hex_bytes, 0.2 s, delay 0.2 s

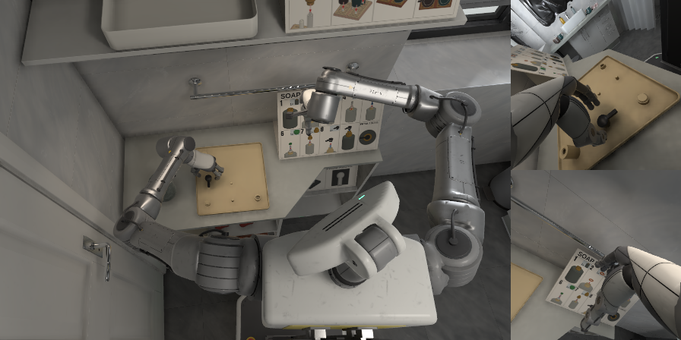R 162 1027 663, 0 100 0, 0 0 100, 104, tips 9 -10 133, 25 112 135, 7 113 135, -11 113 131. L -192 1337 584, 0 100 -1, -100 0 1, 53, tips 13 -16 133, 25 -85 135, 7 -85 136, -11 -44 71. Camera 1388, 0 91 41, 100 0 0

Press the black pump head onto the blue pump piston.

8008008008008008000008008008008008008008008008008008008007F480081D8008008008837FF7DA80E80D82D804803837801800800800
